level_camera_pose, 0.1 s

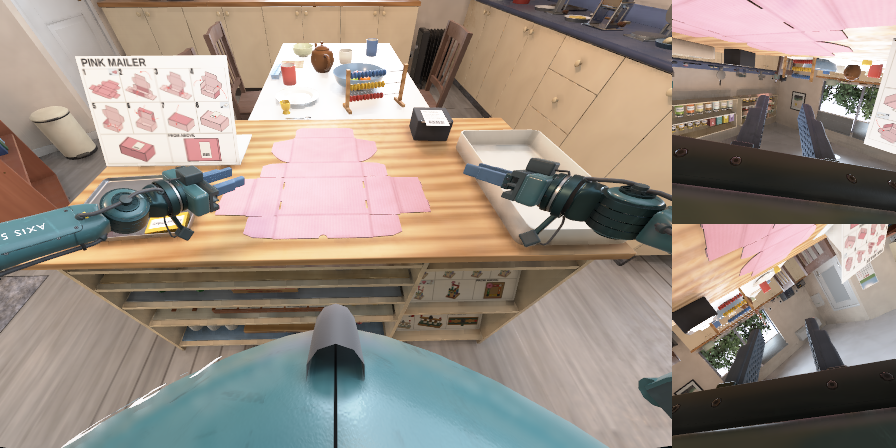R 280 296 409, -60 21 77, -79 -34 -52, 46. L -235 352 459, 56 26 79, -79 -10 60, 34. Base. Head 0 48. Camera 1273, 0 74 67, 100 0 0
R570574352440521577421466448046 L441588365556526579421490560034 B500500500 E500500

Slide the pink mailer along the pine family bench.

R565577354434523571427499432041 L444589366559530575435463566029
